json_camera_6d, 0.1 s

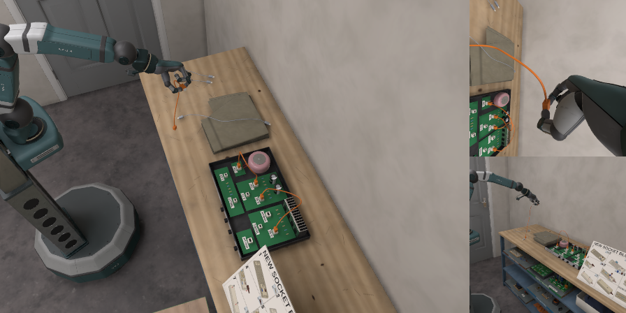R -173 -233 1332, 51 79 33, 68 -61 40, 5, tips 17 33 107, 19 60 107, 7 46 62. Base. Camera 1410, 0 -55 -83
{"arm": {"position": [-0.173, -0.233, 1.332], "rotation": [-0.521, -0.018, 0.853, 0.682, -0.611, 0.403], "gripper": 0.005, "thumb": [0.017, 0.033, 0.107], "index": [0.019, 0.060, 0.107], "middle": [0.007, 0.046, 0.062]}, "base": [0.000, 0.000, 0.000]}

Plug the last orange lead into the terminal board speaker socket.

{"arm": {"position": [-0.172, -0.232, 1.331], "rotation": [-0.522, -0.019, 0.853, 0.682, -0.610, 0.403], "gripper": 0.000, "thumb": [0.019, 0.042, 0.101], "index": [0.020, 0.052, 0.104], "middle": [0.007, 0.046, 0.062]}, "base": [0.016, 0.000, -0.055]}
